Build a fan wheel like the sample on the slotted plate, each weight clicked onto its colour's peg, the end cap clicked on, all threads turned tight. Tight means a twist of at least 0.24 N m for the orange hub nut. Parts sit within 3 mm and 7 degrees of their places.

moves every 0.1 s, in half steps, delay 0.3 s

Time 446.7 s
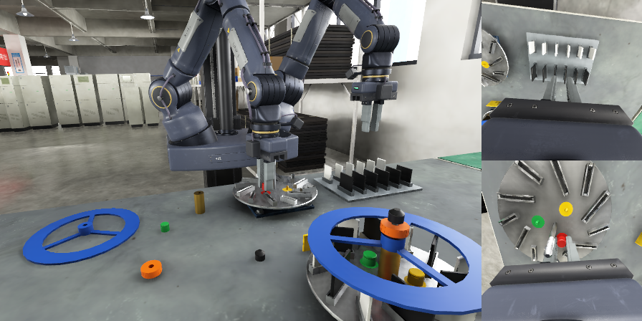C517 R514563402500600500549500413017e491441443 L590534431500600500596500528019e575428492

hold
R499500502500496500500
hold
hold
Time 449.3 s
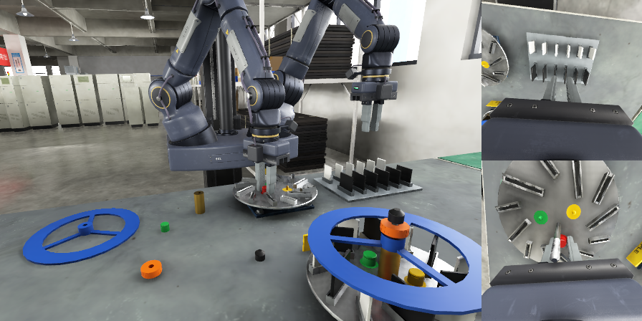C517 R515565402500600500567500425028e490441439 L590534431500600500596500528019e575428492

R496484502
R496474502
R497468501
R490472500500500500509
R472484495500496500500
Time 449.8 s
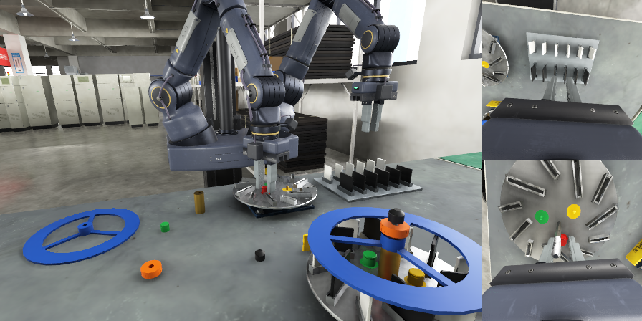C517 R514563402500600500567500426028e489441440 L590534431500600500596500528019e575428492

R444496490500490500500
R404500480500484500500
R375498474500480500500
R357498471500476500500
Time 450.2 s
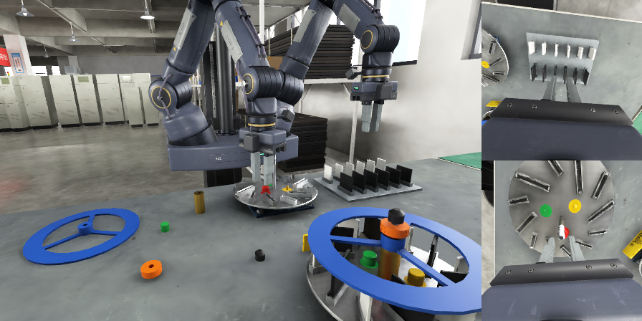C517 R509558401500600500569500428028e484437441 L590534431500600500596500528019e575428492

R357500471500476500500
R354500472500476500500
R354500472500476500500
R352500471499474502500
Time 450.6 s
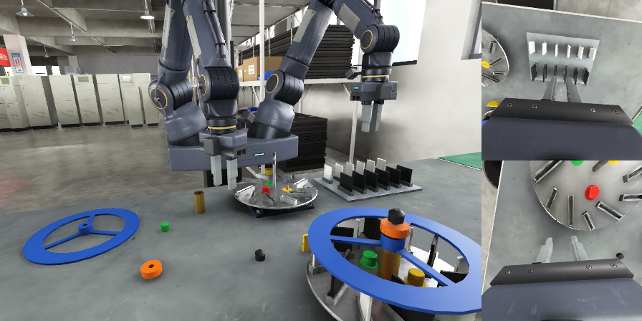C517 R486558396500600500578500438037e471434435 L589534431500600500596500528019e575428492

R355500470499474502500
R354498469500474500500
R357498471500476500500
R355500470499476502500
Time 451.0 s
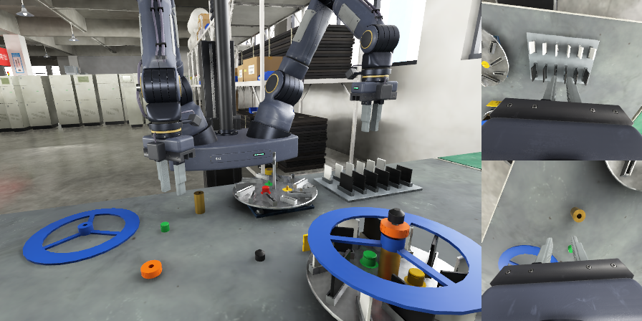C517 R453558388500600500589500454037e446432428 L589534431500600500596500528019e575428492

R357500471499476502500
R354498469499474502500
R352498471500474500500
R355500470500474500500
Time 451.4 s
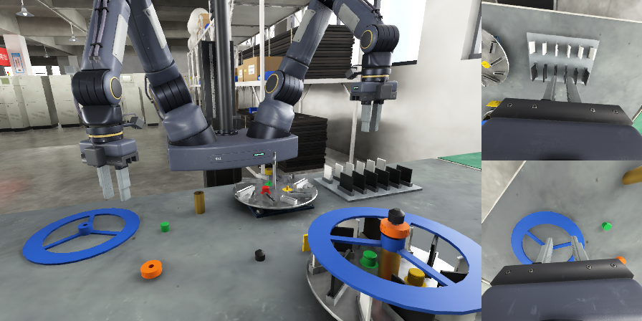C517 R427558383501600500595499468037e432434426 L589534431500600500596500528019e575428492

R352500471500476500500
R357500471499476502500
R361500472499476502500
R367498474499476502500
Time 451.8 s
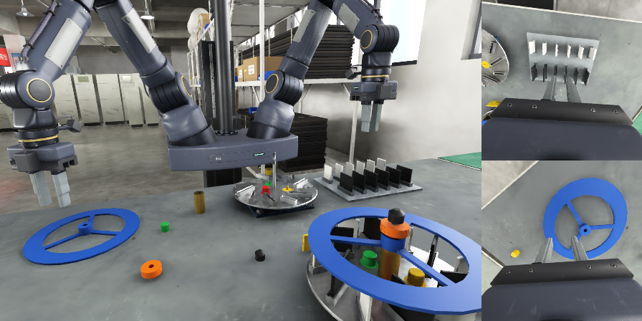C517 R393558375501600500599499488037e414441423 L589534431500600500596500528019e575428492

R393498479500480500500
R429498487499488502500
R464506492499494502500
R487522498
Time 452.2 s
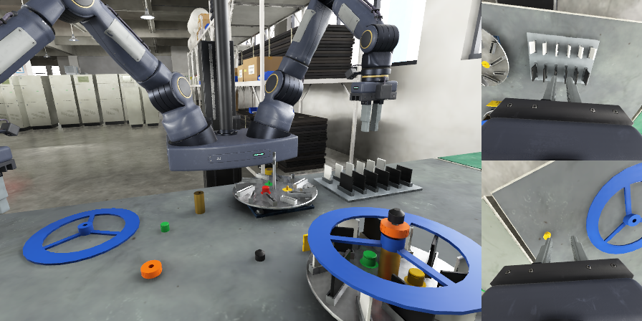C517 R369558370501600500600499502037e405449420 L589534431500600500596500528019e575428492

R497534501
R502536501
R502526501
hold
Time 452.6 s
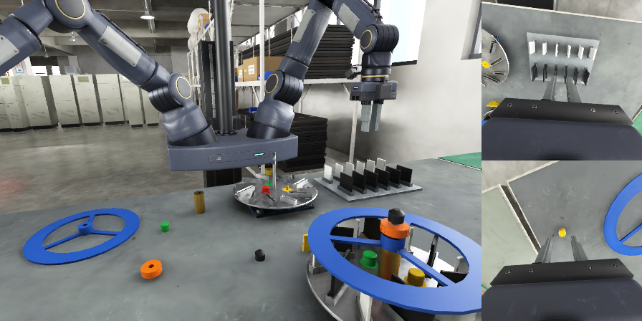C517 R362561369500600500600500507037e400455418 L589534431500600500596500528019e575428492

R501502503
hold
hold
hold
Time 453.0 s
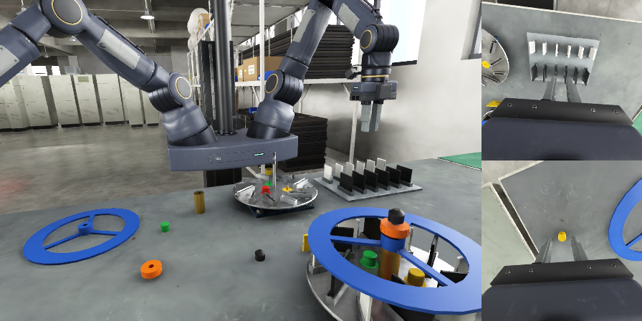C517 R362566369500600500600500506037e399458416 L589534431500600500596500528019e575428492

hold
R504496501
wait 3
R502506501
R503516499
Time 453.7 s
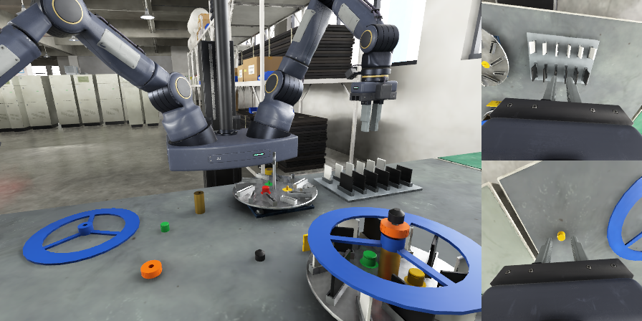C517 R363566368500600500600500506037e400457416 L589534431500600500596500528019e575428492

R503524499
R502528501
R501524503
R499514502500500500464
hold
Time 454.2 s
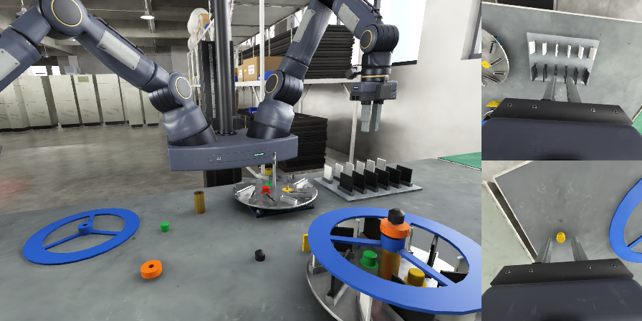C517 R363570368500600500600500506037e399460415 L589534431500600500596500528019e575428492

R502500501
hold
hold
hold
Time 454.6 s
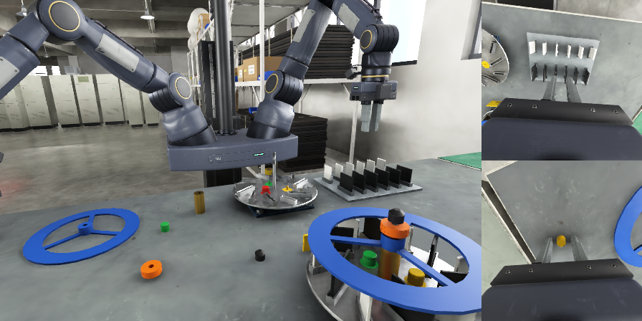C517 R363573368500600500600500506024e399462414 L589534431500600500596500528019e575428492

hold
R501486503
R505468503500498500500
R520436506500496500500
R544408511500494500500
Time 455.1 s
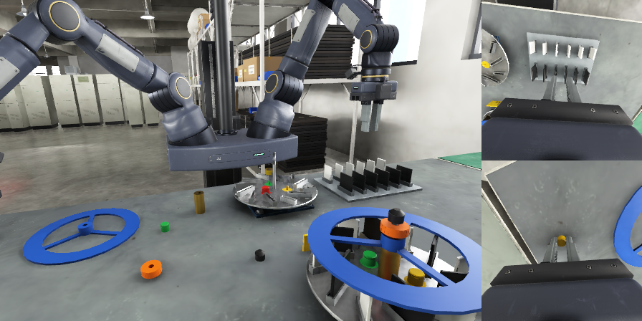C517 R363573368500600500600500506017e399461414 L589534431500600500596500528019e575428492

R581392520500488500500
R614390528500482500500
R638390532500478500500
R644398534501478498500
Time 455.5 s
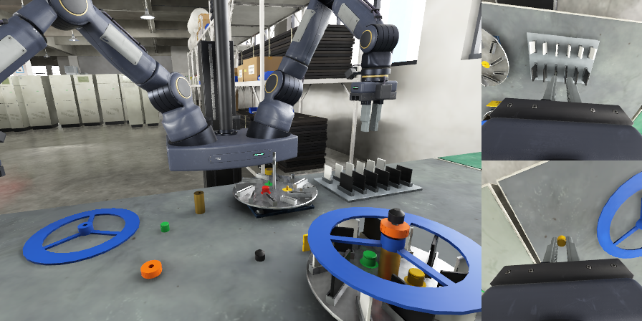C517 R369559369500600500600500510017e402453418 L589534431500600500596500528019e575428492

R647424534501478498500
R644454534501478498500
R644480534501476498500
R644492534500476500500
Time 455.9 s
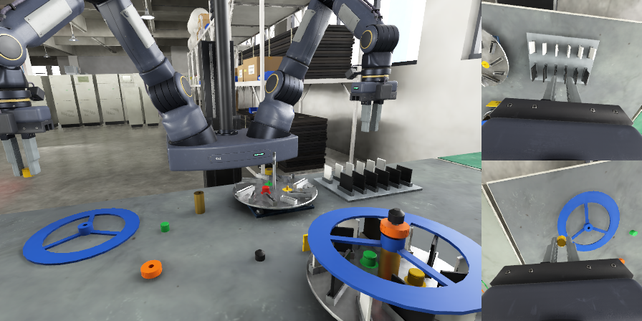C517 R400536376500600499597500526017e416432438 L589534431500600500596500528019e575428492

R645498533500478500500
R647500534500478500500
R645500533501476498500
R644500534501476498500
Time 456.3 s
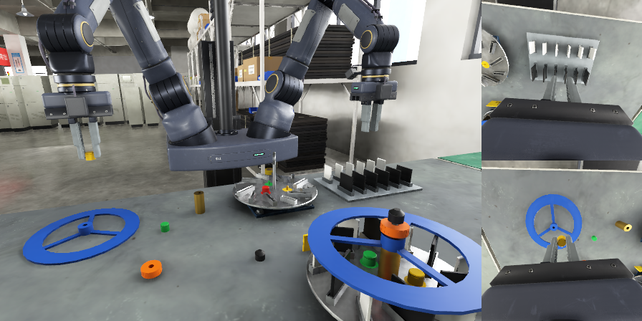C517 R429534383500600499591501541017e420428445 L589534431500600500596500528019e575428492

R644498534501478498500
R644498534500478500500
R643498533500478500500
R645500533499476497500
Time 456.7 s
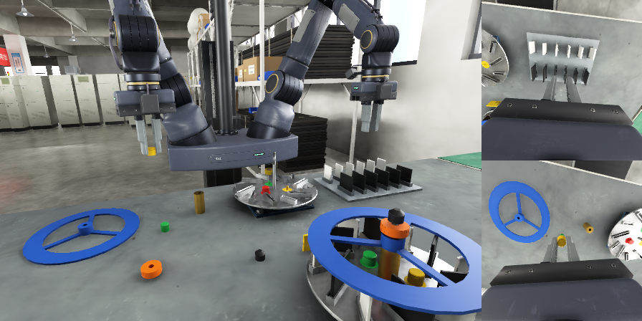C517 R459534390500600500583500556017e426427442 L589534431500600500596500528019e575428492

R641500532499478497500
R641498532501478498500
R645498533500478500500
R641502532500478500500
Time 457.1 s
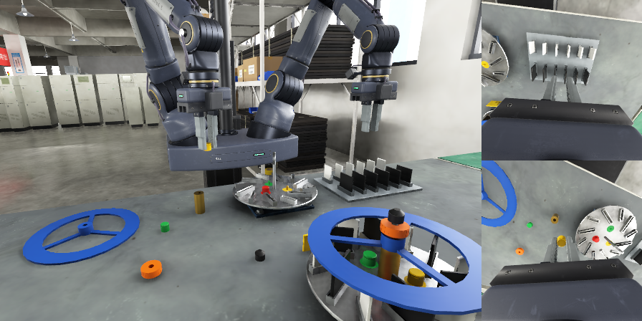C517 R488534397500600500573500568017e439428435 L589534431500600500596500528019e575428492

R632514531499478497500
R617530528499480497500
R581560520499486497500
R546586510
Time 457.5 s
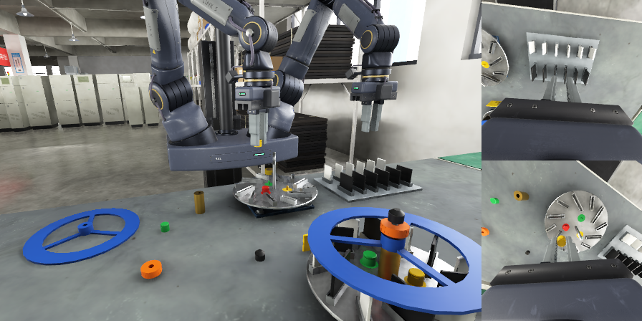C517 R514534402499600500563501578017e453431430 L590534431500600500596500528019e575428492

R515596503
R502590501
R496564499
R497538501
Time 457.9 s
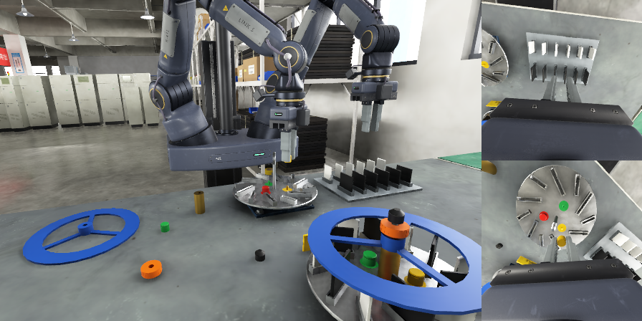C517 R530548406500600500556500583017e470439425 L590534431500600500596500528019e575428492

R497514501
hold
R497498501500498500500
hold
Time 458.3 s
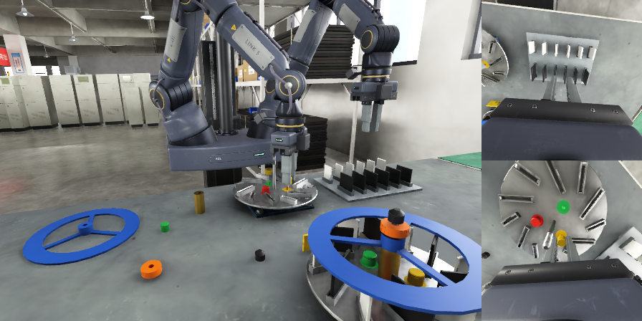C517 R530560406500600500557500582017e477445421 L590534431500600500596500528019e575428492

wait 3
R496498502
R494500501
hold
hold
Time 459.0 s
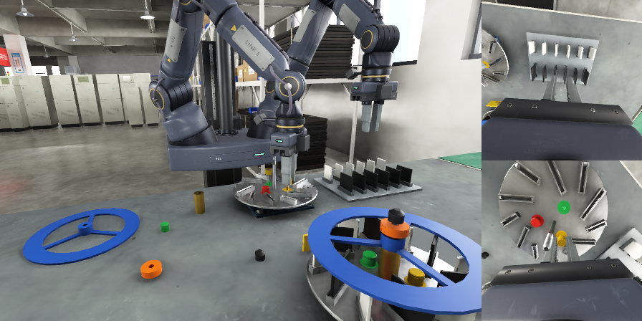C517 R530560406500600500556500583017e477445421 L590534431500600500596500528019e575428492

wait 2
R497500501
R497504501
R497508501500494500500
R499510502500488500500
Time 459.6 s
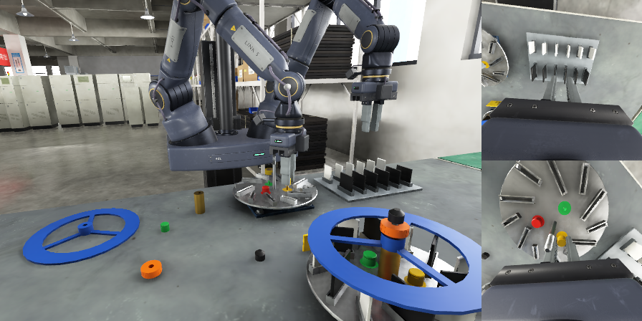C517 R529560406500600500556500583017e476445421 L590534431500600500596500528019e575428492

R499510502500478500500
R497510501500472500500
R497508501500470500500
R496512502499466502500
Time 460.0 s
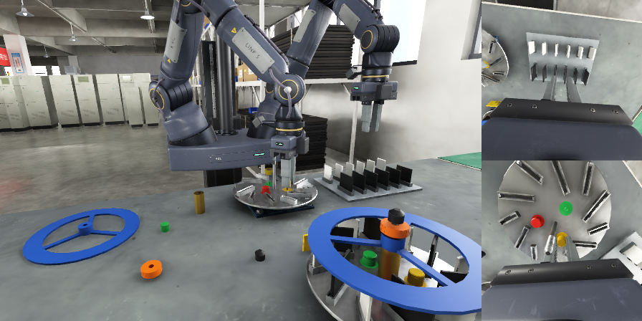C517 R529562406500600500549500587017e477447420 L590534431500600500596500528019e575428492

R495512504499472502500
R496500502500508500500
hold
hold
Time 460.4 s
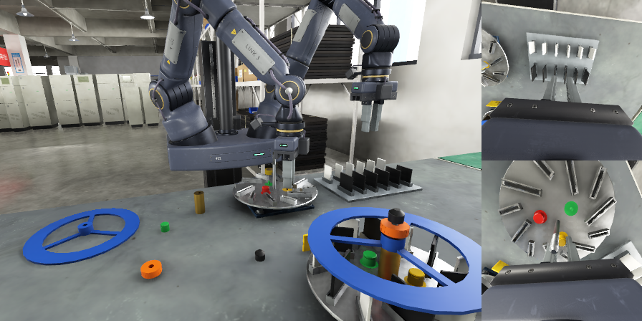C517 R530562406501600500534499594017e476448418 L589534431500600500596500528019e575428492

hold
hold
hold
R493502503498492503500
R492502504498486503500
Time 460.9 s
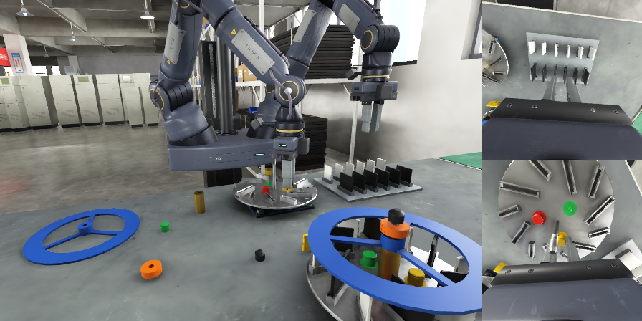C517 R529562406501600501542499591017e476447419 L590534431500600500596500528019e575428492

R492504504498492503500
R491504506499504502500
R489504505501510503500
R489504505501512503500
R489504502501514503500
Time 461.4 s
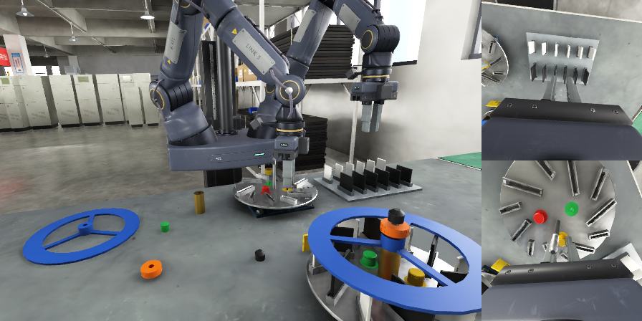C517 R529562406500600499538501593017e477447420 L590534431500600500596500528019e575428492

R490504500501514503500
R491504499501514503500
R494504498501516503500
R494508498501516503500
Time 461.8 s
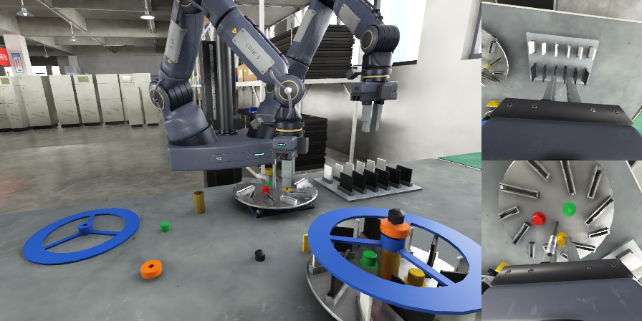C517 R529562406501600499545501589017e477446420 L590534431500600500596500528019e575428492

R494514501499514502500
R493510503499508502500
hold
hold
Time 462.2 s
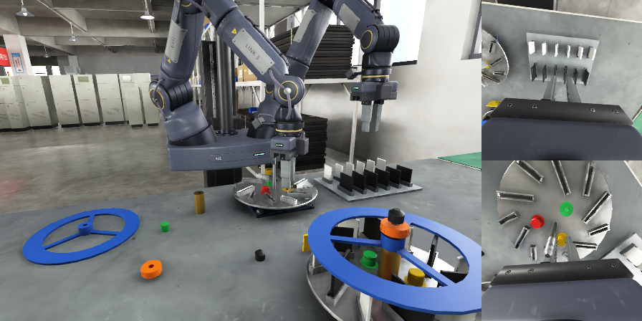C517 R529563406500600500554500584017e478447421 L590534431500600500596500528019e575428492

R493508500
R493514500
R493518500
R492520502
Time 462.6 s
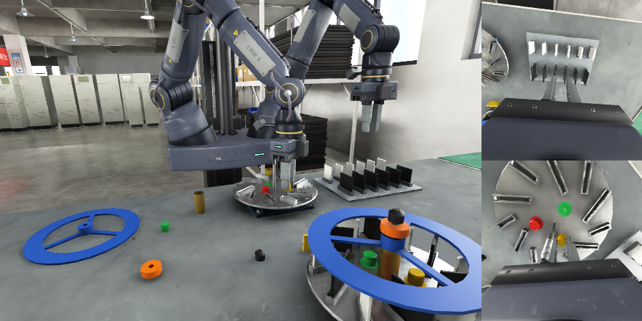C517 R529564406500600499556500583017e479447421 L590534431500600500596500528019e575428492

hold
hold
R492514502
R492506502
hold
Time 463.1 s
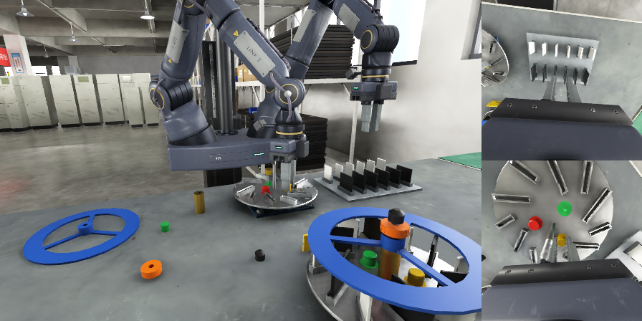C517 R529564406500600499556500583017e479447421 L590534431500600500596500528019e575428492

hold
hold
hold
R497498501500500500500
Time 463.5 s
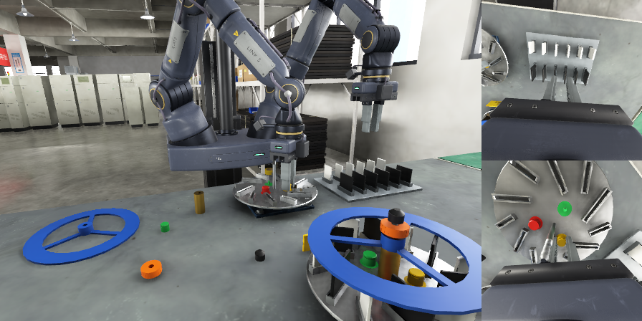C517 R529564406500600500556500583017e479447421 L590534431500600500596500528019e575428492

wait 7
R499498502500500500511
hold
hold
hold
hold
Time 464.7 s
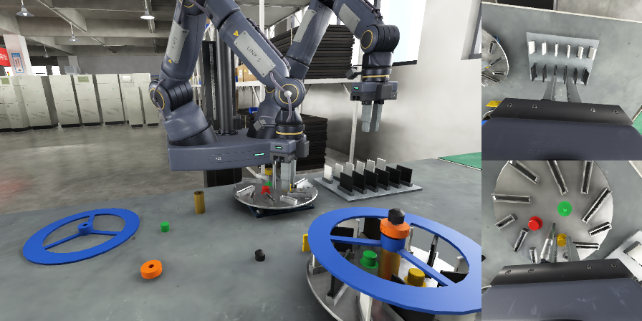C517 R529564406500600500556500583017e479447421 L590534431500600500596500528019e575428492

hold
hold
R502492508
R499482509500498500500
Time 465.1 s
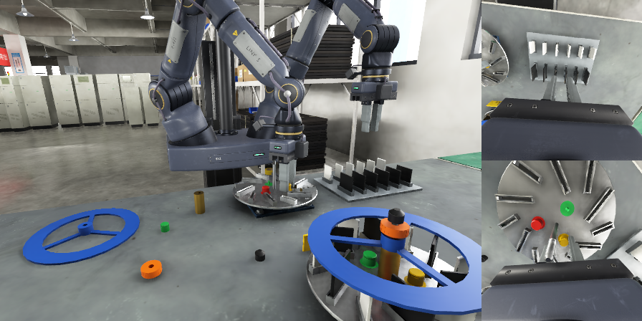C517 R529564405500600499556501583026e479447421 L589534431500600500596500528019e575428492

R499452509
R499412509501498498509
R494372508502496497500
R478376500503492499500
R452408479503480499500
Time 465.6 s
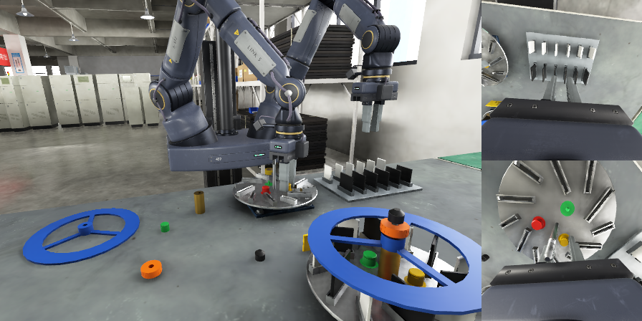C517 R528564405498600498556502582027e479446422 L590534431500600500596500528019e575428493

R419432463503464499500
R385462452502452501500
R369482446502446501500
R362494443500442500500
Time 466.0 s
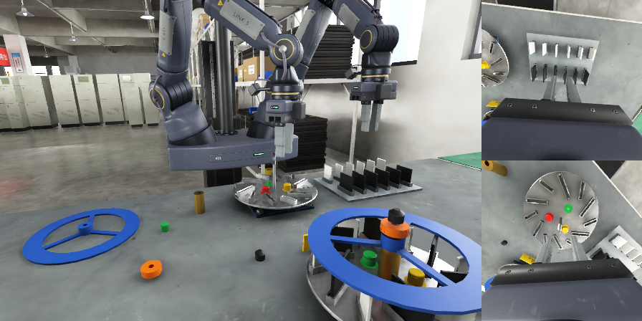C517 R525540404499600499551501586036e465436427 L590534431500600500596500528019e575428492

R365498443500442500500
R361500440499440502500
R365502443501440503500
R368518445502444501500
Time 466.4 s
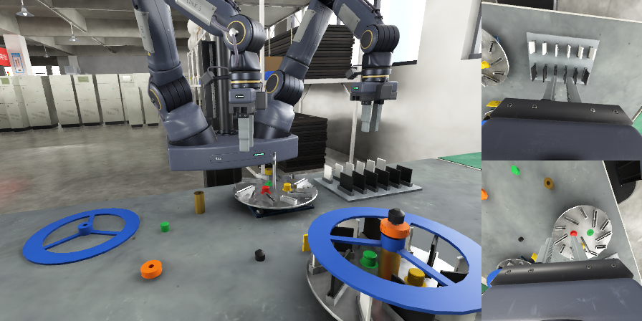C517 R500535393500600500517500599036e444433427 L589534431500600500596500528019e575428492

R376544448500448500500
R406572459500460500500
R438594474499472502500
R474598489499486502500
